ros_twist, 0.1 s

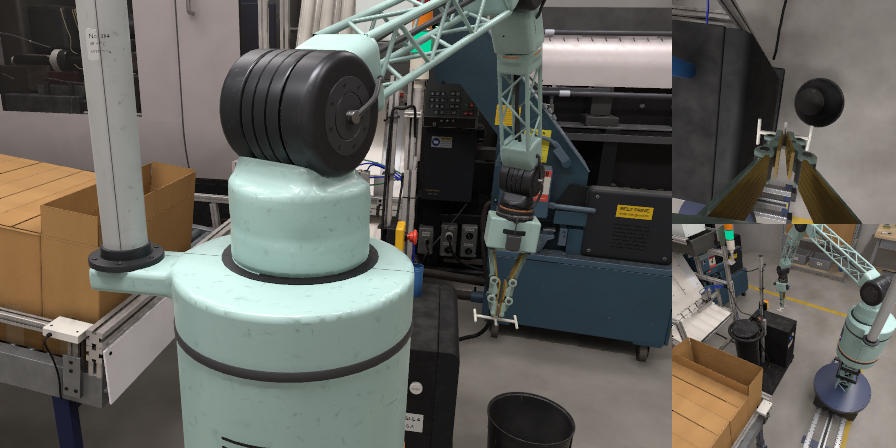R 751 -350 637, -5 7 -100, -1 -100 -7, 7. Base. Camera -623 -155 1268, 94 16 -30, 17 -98 2

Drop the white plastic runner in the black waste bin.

twist: {linear: {x: 0.063, y: -0.115, z: -0.188}, angular: {x: -0.05, y: -0.02, z: 0.01}}
gripper: {position: 0.000}
cmd_vel: {linear: {x: 0.000, y: 0.000}, angular: {z: 0.00}}
